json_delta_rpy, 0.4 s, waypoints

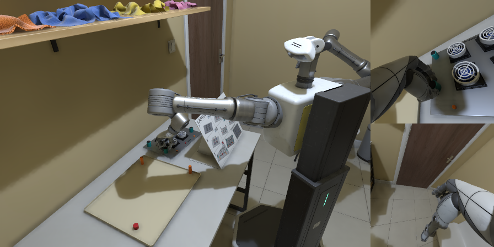R 426 -522 362, 0 0 -100, 100 0 0, 104, tips 9 -10 133, 25 112 135, 7 113 135, -11 113 131. L 495 494 41, -1 1 -100, -65 -76 0, 19, tips 15 -32 134, 26 -67 135, 7 -67 135, -11 -47 60. Base. Camera -539 856 819, 78 -38 -49, -46 -89 -5

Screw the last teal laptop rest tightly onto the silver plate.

{"right": {"position": {"x": 0.4, "y": 0.5, "z": 0.1}}, "left": {"position": {"x": -0.5, "y": -0.3, "z": -0.7}, "rotation": {"roll": -0.3, "pitch": -0.1, "yaw": -39.6}, "grip": 0.04, "thumb": {"thumb_x": 0.1, "thumb_y": -16.2, "thumb_z": -4.3}, "index": {"index_x": -1.3, "index_y": 6.9, "index_z": -2.0}, "middle": {"middle_x": -0.3, "middle_y": 8.1, "middle_z": -3.1}, "ring": {"ring_x": 0.0, "ring_y": -0.1, "ring_z": 0.0}}, "base": {"forward": 0.1, "left": 0.0, "turn_left": 0.0}}
